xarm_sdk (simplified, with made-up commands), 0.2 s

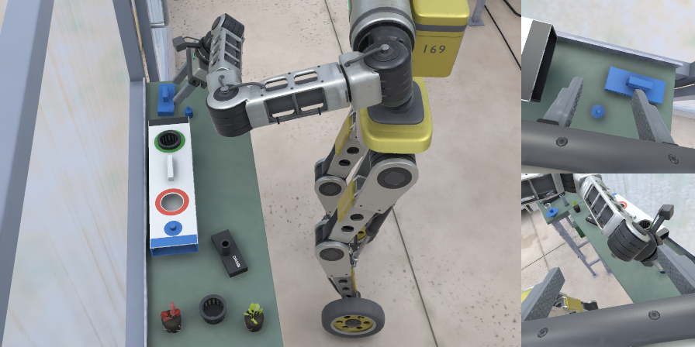R 319 -98 1195, 18 86 -49, 97 -24 -6, 110. L 497 8 954, 61 10 -79, 17 -99 1, 57. Base. Camera 241 1088 1971, 3 -63 -78, -100 -5 0
right.set_servo_cartesian([319.0, -98.3, 1194.9, -173.5, -60.8, 70.4])
right.set_gripper_position(850)
left.set_servo_cartesian([496.7, 7.9, 953.7, 179.2, -37.8, 10.3])
left.set_gripper_position(444)
base.move(0.0, 0.0, 0.0)

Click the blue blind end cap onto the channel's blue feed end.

right.set_servo_cartesian([318.9, -98.3, 1195.0, -173.5, -60.8, 70.4])
left.set_servo_cartesian([498.4, -26.6, 942.2, 179.5, -43.1, 7.9])
base.move(-0.2, 0.0, 0.0)
